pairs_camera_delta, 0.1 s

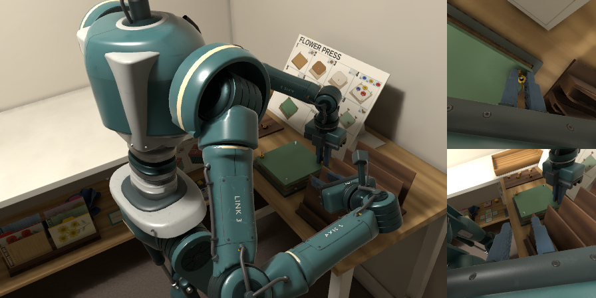R 232 71 895, -26 -20 94, 94 -27 20, 32. L 298 34 1160, 9 80 59, 73 35 -58, 11. Base. Camera 793, -9 -80 -60

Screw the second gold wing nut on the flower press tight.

L: position x=+0 y=+0 z=+0 rotation rx=+2.6 ry=+23.9 rz=+17.8 grip=-11 | base forward=+0 left=+0 turn_left=+0.0
